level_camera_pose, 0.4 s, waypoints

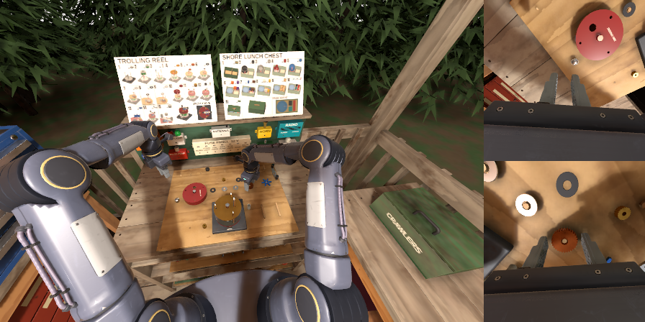R 42 689 520, 0 100 0, 52 0 85, 54. L -340 539 468, 0 100 0, 85 0 -53, 21. Base. Camera 723, 0 70 71, 100 0 0
R510672380500600500552500585054 L415635367500600500585500447021 B500500500

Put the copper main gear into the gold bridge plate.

R511672380500600500552500585014
